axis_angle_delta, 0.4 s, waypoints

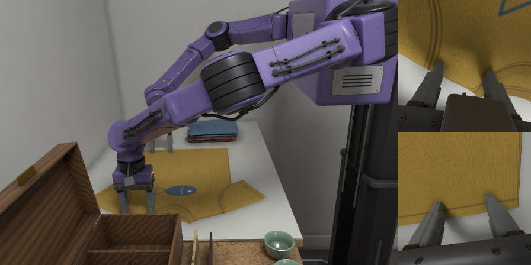R 579 -202 816, 0 0 -100, 100 0 0, 60. L 580 185 816, 0 0 -100, -100 1 0, 60. Base. Camera 364 848 1289, 6 -93 -36, -100 -4 -5

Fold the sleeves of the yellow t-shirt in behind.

right position: 0.0 0.0 -0.3; rotation: 0.02 -0.40 0.92 0.2
left position: 0.0 0.0 -0.3; rotation: -0.14 -0.72 0.68 0.2
